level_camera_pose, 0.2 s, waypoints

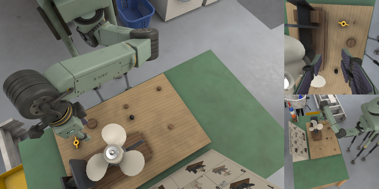R -195 511 112, 3 100 -5, -52 6 85, 42. Base. Camera 736, -2 91 42, 100 2 0
R451628278503600495448506585042 B500500500

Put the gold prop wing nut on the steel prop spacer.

R441642277501600497516503599042 B500499500
